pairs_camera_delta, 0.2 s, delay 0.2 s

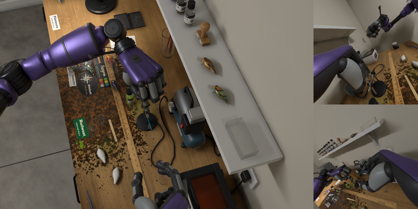R -19 223 1118, -33 -52 79, 93 -30 19, 50, tips 26 43 218, 42 120 220, 11 121 220, -17 71 116, -37 68 105. L -42 11 1431, 22 84 49, -54 -31 78, 0, tips 37 -77 140, 30 -84 218, 10 -76 130, -17 -71 116, -39 -68 104. Camera 1366, 1 -51 -86

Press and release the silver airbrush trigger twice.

R: position x=+0 y=+0 z=+0 grip=-1 thumb thumb_x=+0 thumb_y=+0 thumb_z=+0 index index_x=+0 index_y=+0 index_z=+0 middle middle_x=+0 middle_y=-1 middle_z=+0 ring ring_x=+0 ring_y=+0 ring_z=+0 little little_x=+0 little_y=+0 little_z=-1 | L: position x=+1 y=+7 z=+11 rotation rx=+0.3 ry=+0.0 rz=+0.0 thumb thumb_x=+0 thumb_y=-1 thumb_z=+0 index index_x=+0 index_y=+0 index_z=+0 middle middle_x=+0 middle_y=+0 middle_z=+0 ring ring_x=+0 ring_y=+1 ring_z=+0 little little_x=+0 little_y=+0 little_z=+0
